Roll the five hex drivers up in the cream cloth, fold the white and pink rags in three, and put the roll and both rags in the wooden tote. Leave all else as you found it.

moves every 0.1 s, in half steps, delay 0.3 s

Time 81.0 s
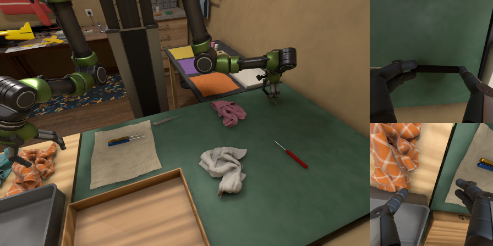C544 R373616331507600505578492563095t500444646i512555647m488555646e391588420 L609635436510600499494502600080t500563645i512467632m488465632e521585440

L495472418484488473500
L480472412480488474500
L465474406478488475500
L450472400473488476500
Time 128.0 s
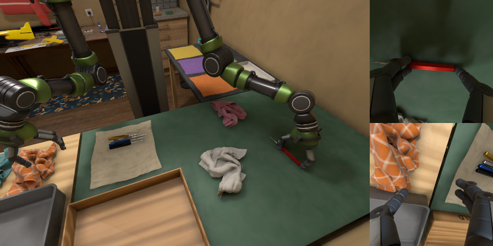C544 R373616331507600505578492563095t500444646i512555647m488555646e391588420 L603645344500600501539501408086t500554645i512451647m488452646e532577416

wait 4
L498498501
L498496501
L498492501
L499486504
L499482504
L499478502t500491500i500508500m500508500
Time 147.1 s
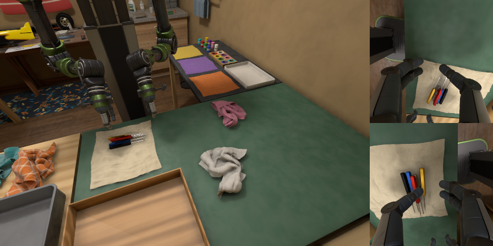C544 R407627382500600500474500597031t500475646i512524647m488524646e338584452 L453627397500600500539500408032t500525646i512476647m488476646e471585496

hold
hold
hold
hold
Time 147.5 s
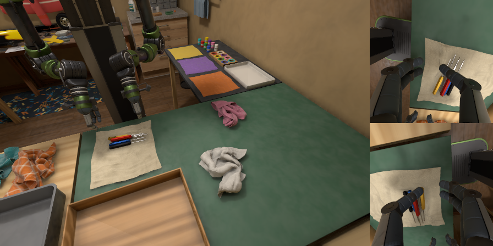C544 R395628380501600500474500597031t500475646i512524647m488524646e324585450 L440627396501600501539500408032t500525646i512476647m488476646e455584495

hold
hold
hold
hold
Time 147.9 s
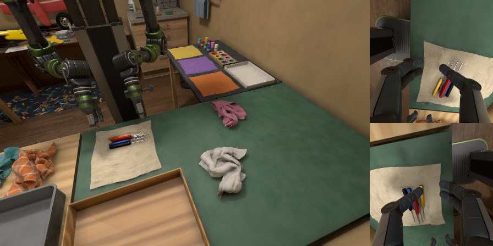C544 R397628381500600500474500597031t500475646i512524647m488524646e324584450 L442627396500600500539500408032t500525646i512476647m488476646e456585495

hold
hold
hold
R497508501 L498508499
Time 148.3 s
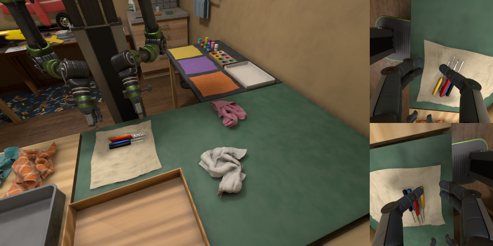C544 R396628380500600500474500597031t500475646i512524647m488524646e324584450 L442627396500600500539500408032t500525646i512476647m488476646e456585495

R499520502 L498520499
R499536504 L496536499
R499546504 L495546496
R497554503 L495554496
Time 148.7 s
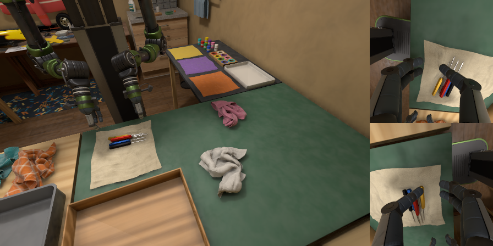C544 R396628380500600500474500597031t500475646i512524647m488524646e324584450 L442628396500600500539500408032t500525646i512476647m488476646e456585495

R497554503 L493554495
R497550503 L495550496
R499542504 L494542498
R499530504 L498532499
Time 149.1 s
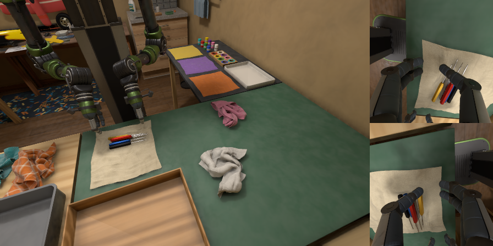C544 R396636381500600500474500597031t500475646i512524647m488524646e323584451 L441636395500600501539500408032t500525646i512476647m488476646e456585495

R499520502 L500522500
R499516502 L500514500
R500512500 L499512502
R500510500 L499510502
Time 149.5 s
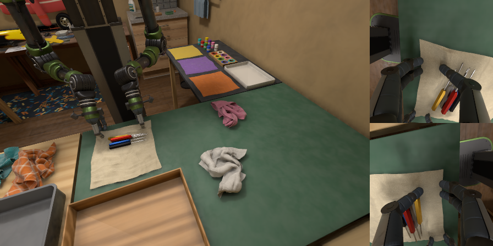C544 R395642381500600500474500597031t500475646i512524647m488524646e323584451 L440643395500600501539500408032t500525646i512476647m488476646e456585494

R500508500 L499508502
hold
hold
hold
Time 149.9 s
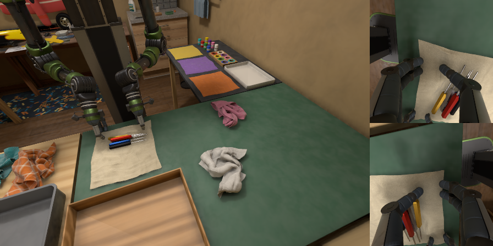C544 R395645381500600500474500597031t500475646i512524647m488524646e323584451 L440645395500600500539500408032t500525646i512476647m488476646e456585494

Rt500505500i500495500m500496500 Lt500494500i500505500m500505500
hold
Rt500505500m500496500 Li500505500m500505500
Rt500505500i500495500m500496500 Lt500494500i500505500m500505500
Rt500505500i500495500m500496500 Lt500494500i500505500m500505500
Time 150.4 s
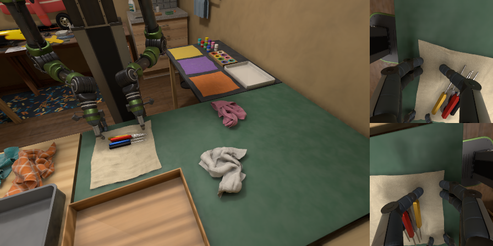C544 R395645381500600500474500597030t500476646i512523647m488523646e323584451 L440645395500600500539500408030t500524646i512477647m488477647e456585494

Rt500505500i500495500m500496500 Lt500494500i500505500m500505500
Rt500505500i500495500m500496500 Lt500494500i500505500m500505500
Rt500505500i500495500m500496500 Lt500494500i500505500m500505500
Rt500506500i500495500m500496500 Lt500494500i500506500m500505500
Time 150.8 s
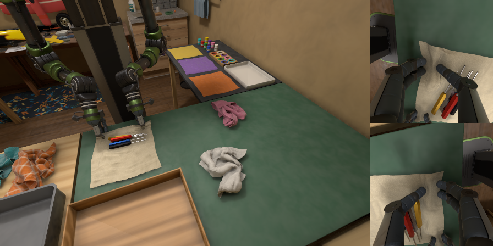C544 R396645381500600500474500597020t500481646i512518647m488518646e323584451 L440645395500600500539500408017t500517646i512483647m488483647e456585494

Rt500506500i500495500m500496500 Lt500494500i500506500m500505500
Rt500506500i500495500m500495500 Lt500494500i500506500m500505500
Rt500506500i500495500m500495500 Lt500493500i500506500m500505500
Rt500506499i500495500m500495500 Lt500493499i500506500m500505500
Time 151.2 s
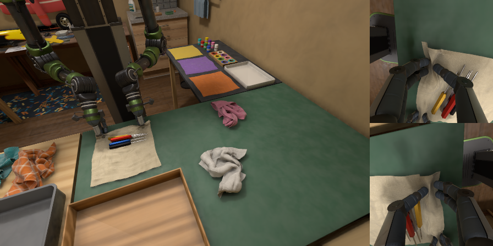C544 R396645381500600499474501597010t500486646i512512647m488514646e323584451 L440645395500600500539500408006t500511646i512489647m488488647e456585494

Rt500500499i500495500m500495500 Lt500498499i500507499m500505500
Ri500495500m500495500 Lm500506500
Ri500495500m500495500 Lt500494498i500504498m500503499
Ri500496500m500495500 Lt500490496i500506497m500504497
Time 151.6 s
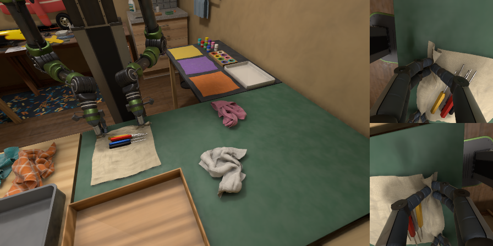C544 R396645381500600499474501597000t500491646i512507647m488509647e323584451 L440644395500600500539500408000t500507647i512493648m488493647e456585494

Rt500501500i500499500m500499500 Lt500487495i500508496m500506496
Rt500506498i500497498m500497498
Rt500509497i500494497m500495497
hold
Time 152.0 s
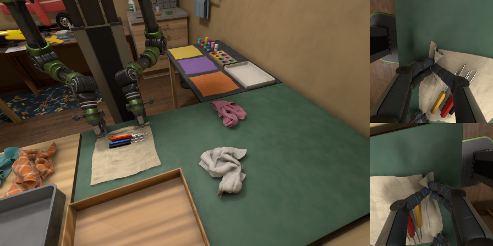C544 R395645381500600500474500597000t500489645i512502647m488504647e323584451 L440644395500600500539500408000t500507647i512495648m488495647e456585494

Rt500508497
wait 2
R499500502t500514493i500489494m500490495 L501500503t500483491i500514493m500512494
R500496500t500522487i500482490m500484491 L502496501t500474485i500520489m500518490
R499488497t500526484i500479488m500481489 L503490499t500471481i500523487m500521488
R499482496 L503482497
R500478494t500525485 L503478497
R500478494 L503478497t500472482i500523487
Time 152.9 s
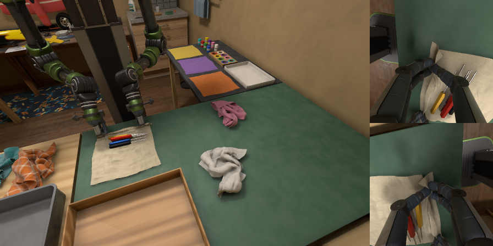C544 R396645381500600500474500597000t500491645i512502646m488503646e323584451 L440644395500600500539500408000t500506646i512495647m488495647e456585494

R501476490502502501500 L504476495502500501500
R502474488506500502500 L505474491506502502500
R504472482511500504500 L507472486511502504500
R505470479515500505500 L509470480515500505500
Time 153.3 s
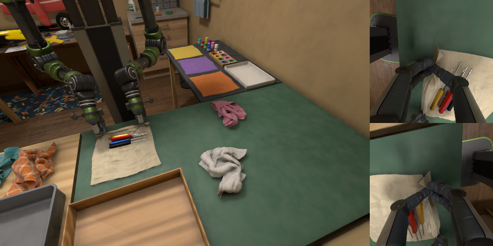C544 R396642380500600500474500597000t500491645i512502646m488503646e323584451 L441642394500600500539500408000t500505646i512495647m488495646e456585493

R506468477519500507500 L510468478519500507500
R506468477521500507500 L510468476520500505500
R507472475521500507500 L510472476521500505500
R507476473521500507500 L512478472521500505500
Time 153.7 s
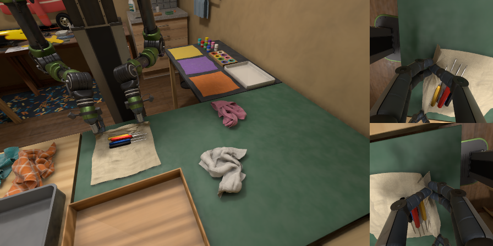C544 R396637378499600505474495597000t500491645i512502646m488503646e328585449 L441637392498600505538505408000t500505646i512495647m488495646e454586490

R511482470521500507500 L511482470523500508500
R510488465522500510500 L511486468523500508500
R510490465523500508500 L514490467523500508500
R510492465523500508500 L514492467523500506500
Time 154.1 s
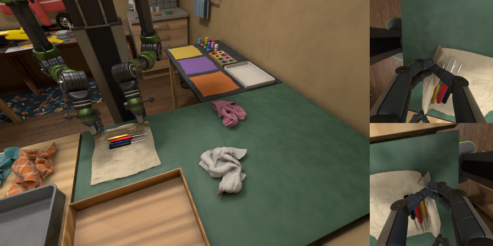C544 R398633374495599516475483595000t500491645i512502646m488503646e336587442 L443633388495599516538517409000t500505646i512495647m488495646e451588479

R508492471519500507500 L512492470520500505500
R506492477515500505500 L510492478515500505500
R503494486509500503500 L507494487509500503500
hold
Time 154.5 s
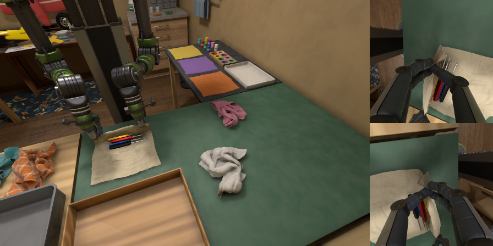C544 R400631368491595529476470592000t500491645i512502646m488503646e345588433 L445631383490595529537530412000t500505646i512495647m488496646e449588467

hold
hold
L502498501
hold
